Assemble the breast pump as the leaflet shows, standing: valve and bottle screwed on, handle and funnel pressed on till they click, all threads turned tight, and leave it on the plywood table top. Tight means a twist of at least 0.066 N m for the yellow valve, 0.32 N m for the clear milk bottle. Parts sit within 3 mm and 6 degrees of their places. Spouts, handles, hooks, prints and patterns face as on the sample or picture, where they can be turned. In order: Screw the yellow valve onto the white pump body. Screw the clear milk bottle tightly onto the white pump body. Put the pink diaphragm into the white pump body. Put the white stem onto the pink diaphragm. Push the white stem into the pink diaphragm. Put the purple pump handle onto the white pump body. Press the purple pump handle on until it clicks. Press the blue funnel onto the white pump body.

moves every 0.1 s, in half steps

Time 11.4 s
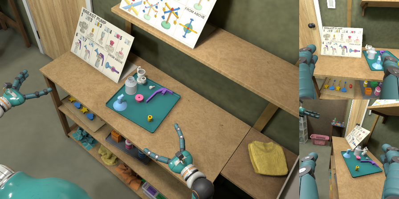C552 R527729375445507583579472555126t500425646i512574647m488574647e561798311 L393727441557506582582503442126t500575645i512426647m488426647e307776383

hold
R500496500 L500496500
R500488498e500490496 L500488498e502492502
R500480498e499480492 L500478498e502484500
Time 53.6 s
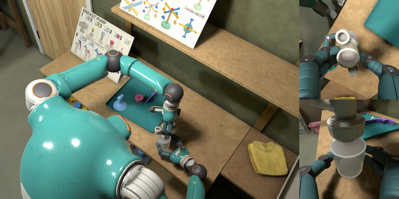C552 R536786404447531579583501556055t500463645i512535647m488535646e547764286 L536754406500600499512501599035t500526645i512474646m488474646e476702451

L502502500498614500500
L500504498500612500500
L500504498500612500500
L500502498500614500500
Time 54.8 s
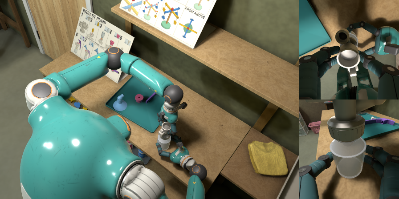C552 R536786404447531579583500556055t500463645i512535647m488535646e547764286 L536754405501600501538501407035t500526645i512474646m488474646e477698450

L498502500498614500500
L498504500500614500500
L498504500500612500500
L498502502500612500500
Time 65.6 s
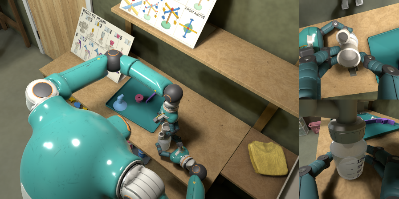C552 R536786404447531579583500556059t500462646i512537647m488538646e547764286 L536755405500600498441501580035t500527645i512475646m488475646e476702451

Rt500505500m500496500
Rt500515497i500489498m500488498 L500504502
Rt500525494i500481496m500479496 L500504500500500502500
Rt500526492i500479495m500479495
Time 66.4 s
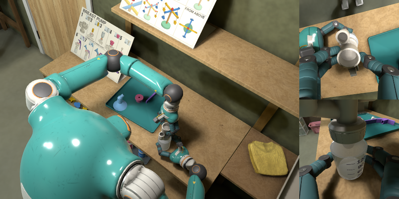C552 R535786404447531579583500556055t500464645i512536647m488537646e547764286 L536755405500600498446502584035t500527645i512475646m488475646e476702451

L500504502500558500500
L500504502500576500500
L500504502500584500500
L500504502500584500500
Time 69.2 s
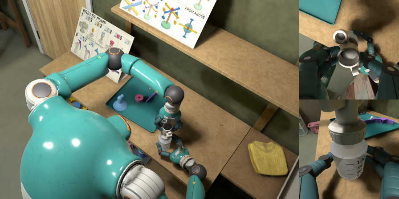C552 R536786404448532579584501555055t500464645i512536646m488537646e547764286 L537755405500600500597500475034t500527645i512475646m488476646e477698450

L500500500500520500500
L500500500500512500500m500516495
hold
hold
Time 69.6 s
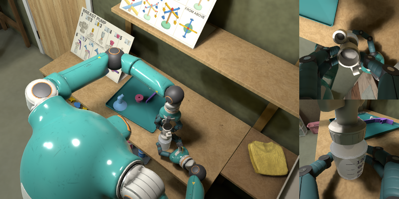C552 R536786404448532580584501554055t500464645i512536646m488537646e547764285 L537755405500600500595500470034t500527645i512475646m488476646e477698450

Rt500514497i500489498m500488498 L500500500500498500500
Rt500499500i500499500m500499500 L500500500500494500500
Rt500499500i500501500m500501500 L500500500500492500500
Rt500498500i500502500m500503500 L500500500500490500500
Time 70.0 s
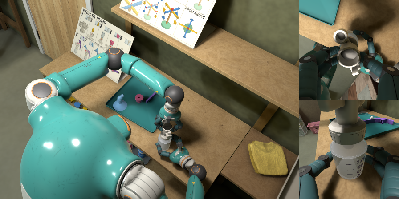C552 R536786404448531579584501555059t500462645i512537647m488538646e547764285 L537755405500600500597500475034t500527645i512475646m488476646e477698450

Rt500497500i500503500m500504500 L502496500500476500500
Rt500494500i500506500m500506500 L502492502500456500500
Rm500504500 L500494502502430502500
Ri500503500m500502500 L500498502502408502500
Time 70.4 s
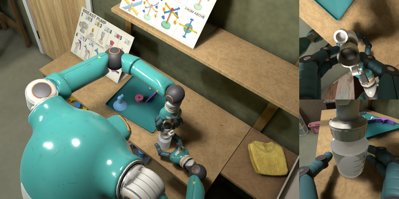C552 R536786404447531579583501555069t500457645i512543647m488543646e547764286 L537755405499600500599501517034t500527645i512475646m488476646e478698450

L500500500502400500500
L498502500502400500500
L498502500500398500500
L500500502500398500500
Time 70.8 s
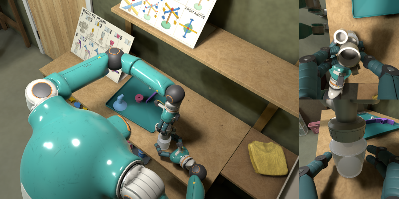C552 R536786404447531579583501556070t500456645i512543647m488543646e547764286 L537755405499600500559501580034t500527645i512475646m488476646e478698450

L500500502502398500500
Rt500505500i500496500m500496500 L500500502502398500500
Ri500495500m500495500 L500502500500398500500e498512502
Rt500505500i500495500m500495500 L500504502500400500500
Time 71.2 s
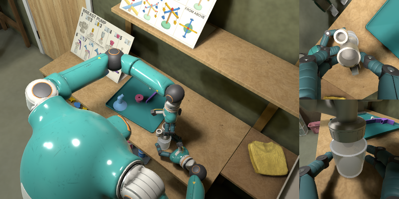C552 R536786404447531579583501556063t500460645i512539647m488540646e547764286 L537755406499600499487501599034t500527645i512475646m488476646e477699450

Rt500505500i500495500m500495500 L498506500500420500500
Rt500505500i500495500m500495500 L498504500500442500500
Rt500500501i500501500m500495500 L500504500500468500500
Rt500509499i500494499m500493499
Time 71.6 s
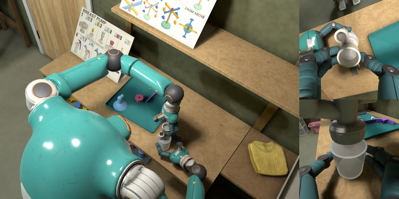C552 R536786404447531579583500556060t500461646i512538647m488538647e547764286 L536756406500600499452501588035t500527645i512474646m488476646e477701451

Rt500520496i500486498m500485498
Rt500528492i500479496m500479496
Lt500482494i500514496m500512497
Rt500527492i500478495m500477495 Lt500494498i500505499m500504499
L498502502t500501500i500499500m500499500
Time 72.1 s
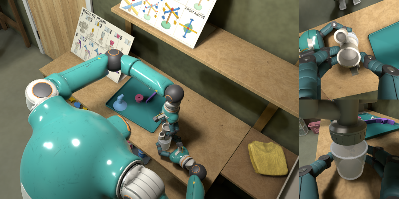C552 R535786404447531579583500556055t500464645i512536646m488537647e547764286 L537756406500600499452501588036t500527645i512474646m488475646e477701451

Lt500502500i500498500m500498500
L500502500t500503500i500497500m500497500
Lt500504500i500497500m500497500
L500500500t500509500i500491500m500490500
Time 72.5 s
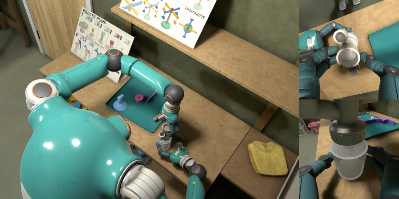C552 R536786404447531579583500556055t500464645i512536646m488537647e547764286 L536756406500600499452501588044t500531645i512470646m488471646e477701451

Lm500489500
Li500495500m500492500
L500498500m500497500
L500492500
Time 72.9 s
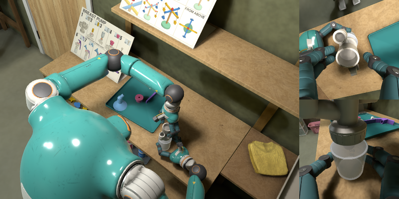C552 R536786404447531579583500555055t500464645i512536646m488537647e547764286 L536755406499600499452501588057t500538645i512464646m488462646e477701451

L500484502m500501500
L495470512
L488462525500502498500t500499500
L474466548502506496500
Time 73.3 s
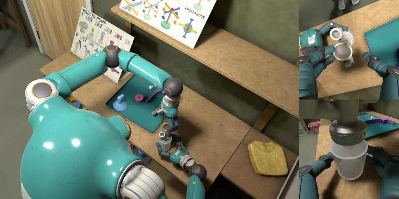C552 R536786404447531579583500556055t500464645i512536646m488537647e547764286 L535750408500600499453501588057t500538645i512464646m488463646e475697453

L462480569502508494500
L453504588500508494500
L448528600500508494500
L446546602502510494500
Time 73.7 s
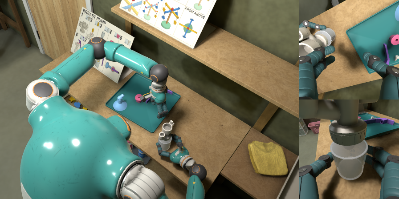C552 R536786404447531579583501555055t500464645i512536646m488537647e547764286 L524751430506600501459502591057t500537645i512464646m488463646e459698465

L448556600502510494500
L450562598502510494500
L452566598504512494500
L454568597504514494500
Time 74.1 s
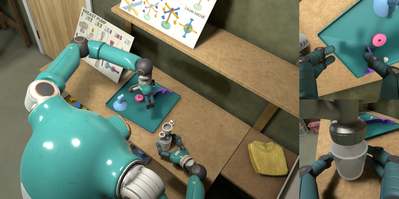C552 R536786404447531579583500555055t500464645i512536646m488537647e547764286 L513765451510599502468501595057t500537645i512464646m488463646e438705473

L456568595502514494500
L461562587502514494500
L470552572504514494500
L480538553504510496500
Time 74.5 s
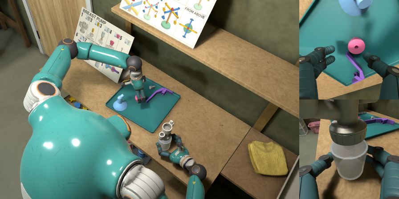C552 R536786404447531579583500556055t500464645i512536646m488537647e547764286 L505778469515599503478500597057t500537645i512464646m488463646e424710474

L487524533502506498500
L495510516
hold
hold
hold
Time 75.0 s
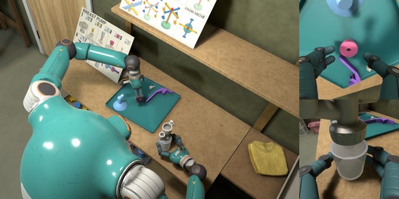C552 R536786404447531579583500556055t500464645i512536646m488537647e547764286 L504780472515599504479500598057t500537645i512464646m488463646e422711474

L502514500
L504526500
L504532500
L504526502502500498500t500496500i500504500m500504500
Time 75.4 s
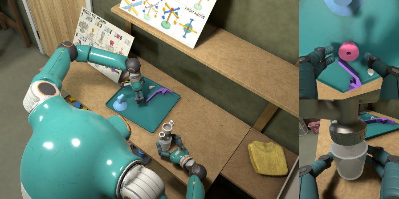C552 R536786404447531579583501555055t500464645i512536646m488537647e547764286 L505785472515599504479499598056t500537645i512464646m488463646e423713474

L502518500t500495500i500505500m500505500
L502510500m500505500
Lt500495500i500505500m500505500
L500502500t500495500i500504500m500505500
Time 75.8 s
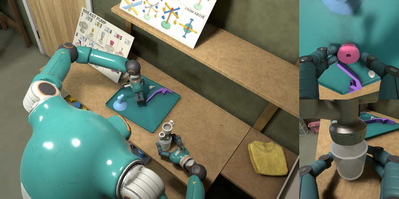C552 R536786404447531579583500556055t500464645i512536646m488537647e547764286 L505787473516599504479499598045t500531645i512469646m488469646e423715473

Lt500495500i500504500m500505500
Lt500495500i500504500m500505500
Lt500495500i500504500m500505500
Lt500501500i500501500m500505500
Lt500494498i500504499m500504499
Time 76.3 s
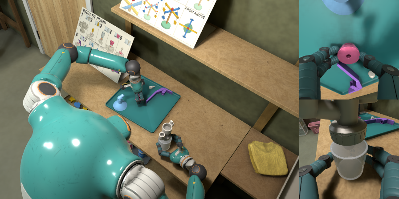C552 R536786404447531579583500556055t500464645i512536646m488537647e547764286 L505787473516599504479499598038t500528646i512472646m488473647e423715473

Lt500482494i500513497m500512497
Lt500471488i500521493m500520493
Lt500470487i500523492m500523492
Lt500471487i500525492m500524492
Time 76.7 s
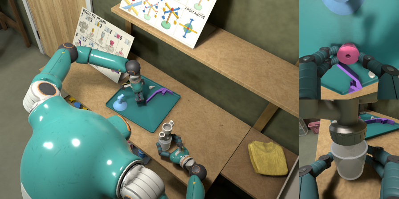C552 R536786404447531579583500556055t500464645i512536646m488537647e547764286 L505787473516599504479499598033t500525645i512473646m488475646e423715473

hold
L500498500
L500492500
L502482498
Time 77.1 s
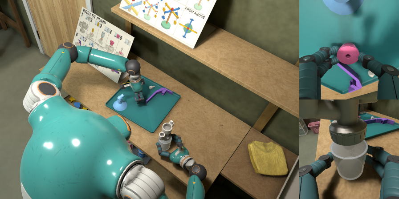C552 R536786404447531579583500556055t500464645i512536646m488537647e547764286 L505786473516599504479499598033t500524644i512473646m488475646e423714474

L505464490
L510446479500502500500
L517428461
L525418444498502502500e530460502
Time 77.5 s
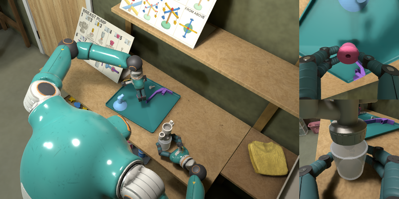C552 R536786404447531579583500555055t500464645i512536646m488537647e547764286 L508773466516599504480499598033t500524644i512473646m488475646e424710474

L534414427e546458500
L539418415500502500500
L544424407500504500500
L546428403
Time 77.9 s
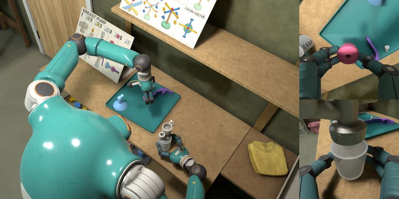C552 R536786404447531579583501555055t500464645i512536646m488537647e547764286 L516757450516599504482499598033t500524644i512473646m488475646e436701473

L548438400498502500500
L549446396
L551458394498502500500
L551468392498504500500
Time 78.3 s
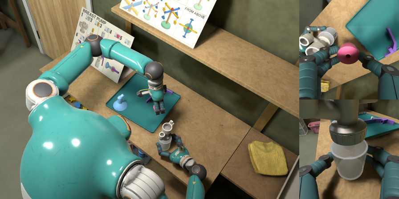C552 R536786404447531579583500556055t500464645i512536646m488537647e547764286 L528744424516599502484501599033t500524644i512473646m488475646e456696467

L546484401
L539496413498502500500
L527504440498502500500
L517506463
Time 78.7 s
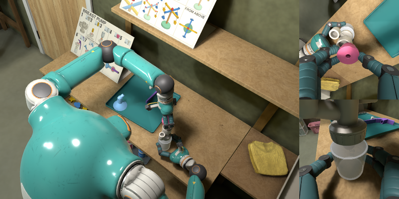C552 R536786404447531579583500556055t500464645i512536646m488537647e547764286 L535743407515599501485501599033t500524644i512473646m488475646e471695457

L509504483
hold
hold
hold
L500504500
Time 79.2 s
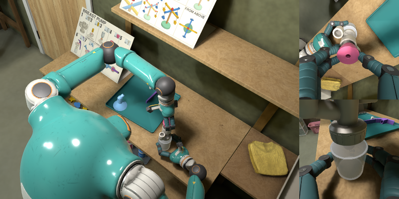C552 R536786404447531579583500556055t500464645i512536646m488537647e547764286 L536744406516599501485502599033t500524644i512473646m488475646e472695455

L500508498498500498500
L500510498
L500510500
L500512500
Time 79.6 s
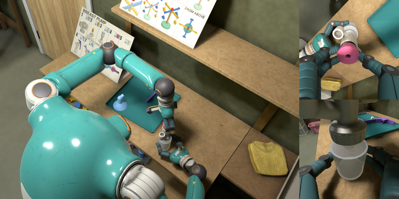C552 R536786404447531579583500556055t500464645i512536646m488537647e547764286 L536746406517599500485503599033t500524644i512473646m488475646e472696455

L500512500
L500512500
Ri500479496m500476494 L500512500
L500512500
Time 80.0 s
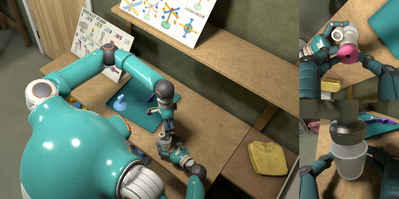C552 R536786404447531579583500555055t500464645i512536646m488537647e547764286 L536748406517599500485502599033t500524644i512473646m488475646e472698455

L500512500
L500514500
L500514500
L500512500
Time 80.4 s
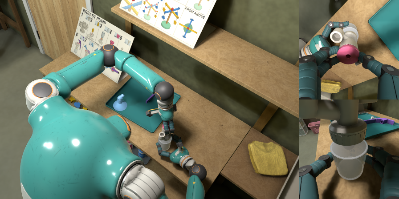C552 R536786404447531579583500555055t500464645i512536646m488537646e547764286 L536750406517599500485503599033t500524644i512473646m488475646e472699455

L500512500
L500510500
hold
Lt500472488i500525491m500524491
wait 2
L500504500t500485496i500513497m500512497
L500500500t500499500i500500501m500500501
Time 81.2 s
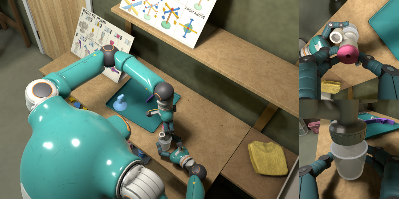C552 R536786404447531579583500555055t500464645i512536646m488537646e547764286 L536751406517599500485502599033t500525644i512473646m488475646e472700455

Lt500501500i500499500m500499500
Lt500502500i500497500m500498500
Lt500503499i500497499m500497499
Lt500508500i500492500m500491500
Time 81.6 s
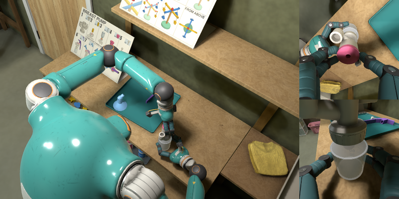C552 R536786404447531579583500556055t500464645i512536646m488537646e547764286 L536751406517599500485502599040t500528644i512470646m488472647e472700455

Lt500511500m500490499
Lt500508501m500493500
Li500498500m500497500
L500498500
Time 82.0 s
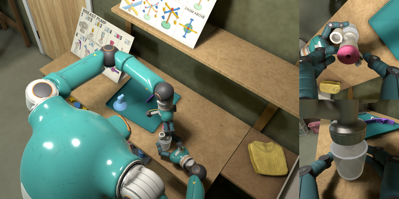C552 R536786404447531579583500556055t500464645i512536646m488537646e547764286 L536751405517599500485502599056t500537645i512464646m488463646e472700455

L498492502500502500500
L496486504502504500500
L493474513504514500500
L492466525508526499500t500496500i500504500m500504500
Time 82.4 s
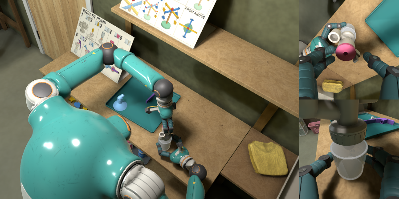C552 R536786404447531579583500556055t500464645i512536646m488537646e547764286 L535747408517599501493500600056t500537645i512464646m488463647e471697456

L488470547512544499500t500488500i500512500m500512500
L487484567516562501500t500488500m500512500
L485506585518574503500t500499500i500501500m500501500
L486528597518580505500t500492498i500507499m500507499
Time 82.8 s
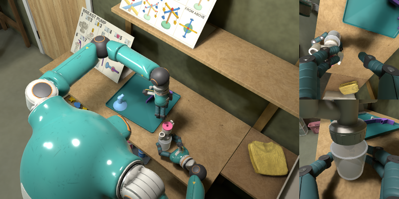C552 R536786404447531579583501556055t500464645i512536646m488537646e547764286 L532745423517598505540488591039t500529645i512472647m488472647e463694462

L490546603516580505500t500497500i500503500m500504500
L490558603513578507500t500491498i500507499m500507499
L490562602511576509500t500481494i500515496m500515496
L488564601509576509500t500496499i500503499m500503499
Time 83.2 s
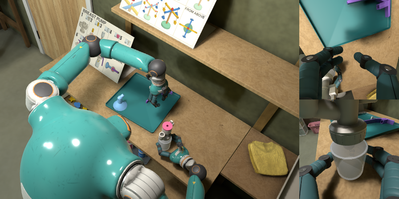C552 R536786404447531579583501555055t500464645i512536646m488537646e547764286 L530758446514599505584485553014t500514642i512483644m488483645e452698468

L488564599507574509500t500506502i500497501m500497501
L486562599507574511500t500511504
L486558597505574510500
L484556599503574508500
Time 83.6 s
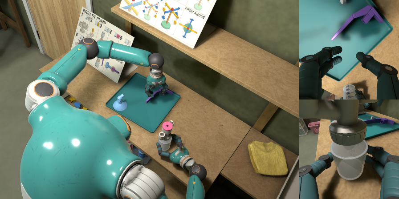C552 R536786404447531579583501555055t500464645i512536646m488537646e547764286 L526771468508600502600492500028t500523645i512478646m488478646e448703470

L482550597501572508500
L480546593501570508500
L483538581501562508500
L485530567502552506500
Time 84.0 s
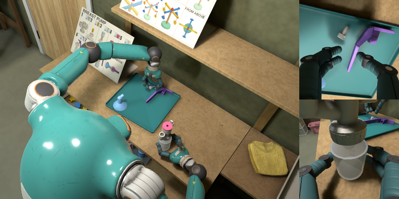C552 R536786404447531579583501555055t500464645i512536646m488537646e547764286 L522781487502600500589498454029t500523645i512477646m488477646e449708469

L488520547502538504500
L494512530502522502500
L497504514502510502500
hold
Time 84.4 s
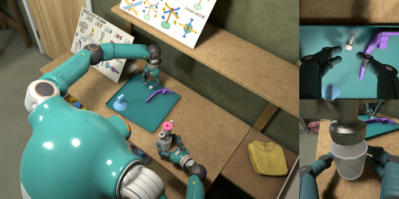C552 R536786404447531579583500556055t500464645i512536646m488537646e547764286 L520783493500600500581500441029t500523645i512477646m488477646e452709467

hold
L500500500500500500500
hold
hold
L500516500
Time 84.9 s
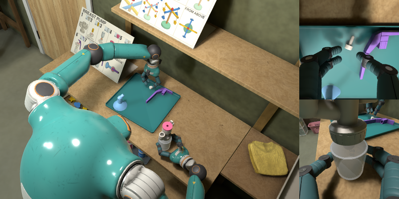C552 R536786404447531579583500556055t500464645i512536646m488537646e547764286 L520783493500600500581500441029t500524645i512477646m488477646e452709467

L498530500
L498534500
L500528500t500496500i500503500m500503500
L500522500t500495500i500504500m500504500
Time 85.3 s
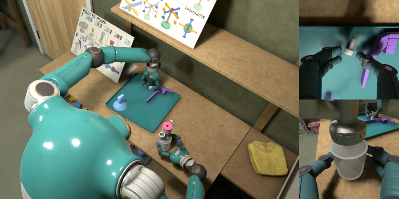C552 R536786404447531579583501555055t500464645i512536646m488537646e547764286 L520790493500600500581500441026t500522645i512478646m488478646e453713466

L498512500t500495500m500504500
Lt500495500i500504500m500504500
Lt500495500i500504500m500504500
L500500500t500495500i500504500m500504500
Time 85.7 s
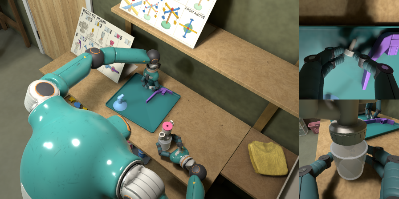C552 R536786404447531579583500556055t500464645i512536646m488537646e547764286 L520791493500600500581500441015t500516645i512483646m488483646e453713466

Lt500495500i500504500m500504500
Lt500501500i500499500m500504500
Lt500501500m500504500
Lm500504500
